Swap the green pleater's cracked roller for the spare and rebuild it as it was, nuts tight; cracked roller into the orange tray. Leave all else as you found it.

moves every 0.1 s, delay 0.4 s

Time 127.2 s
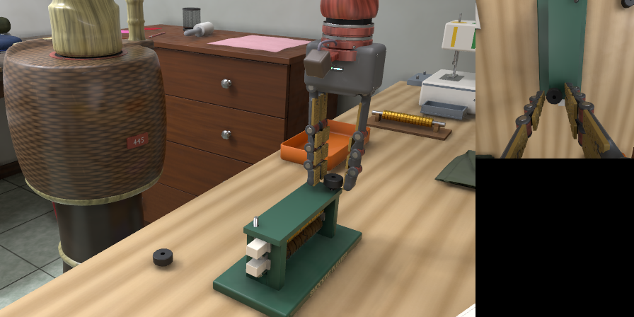C521 R535564400500600500421500561035e471443466

R499498500500551501500
R498498501500552501486
R499498501500552500500
R499498501499548500500
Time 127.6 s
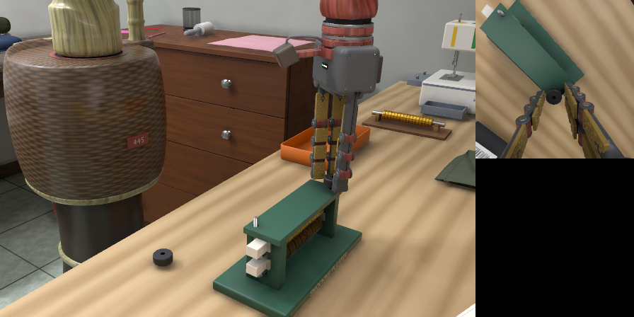C521 R535564400500600500485500599035e471443466

R499498501500530500500
R499499501500511500500
hold
hold
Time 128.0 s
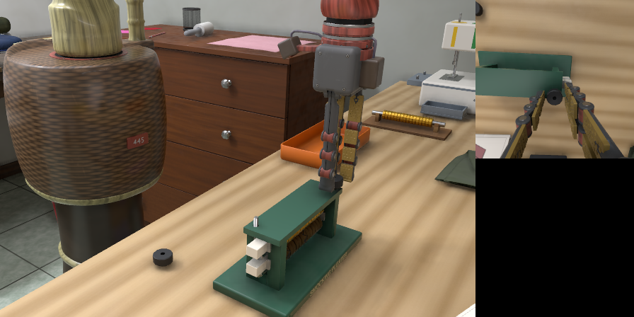C521 R535564400500600500558500582035e471443466

R499498501500500500491
hold
hold
R499498501500479499500
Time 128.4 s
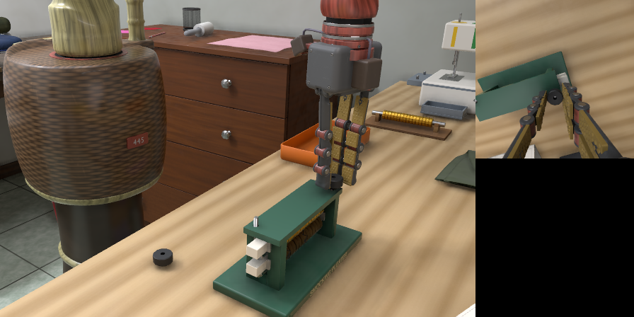C521 R534564400500600500578500563027e471443466

R499498501500458499504
R499498501500449500500
R500498501500449500500
R500498501501449500500
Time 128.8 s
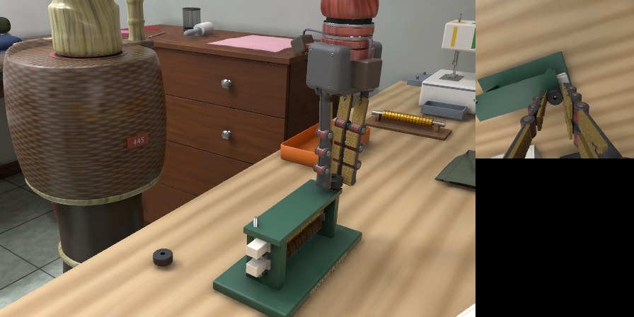C521 R534564400500600500578500563026e471443467

R500498502501449500500
R499498502500449500500
R499498502500449499500
R499498502501449500500
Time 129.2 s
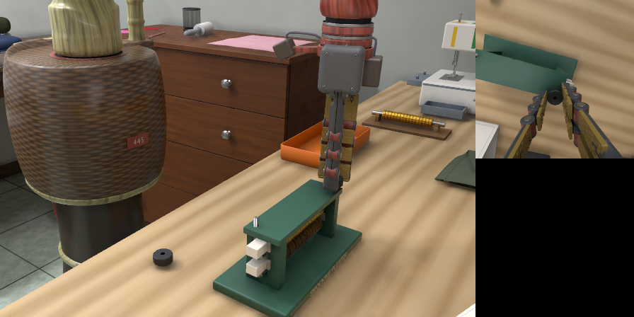C521 R534564399500600499521501598026e471443467

R499498503501449500500
R499497503500449500500
R499497503500449500500
R498496502501448500500
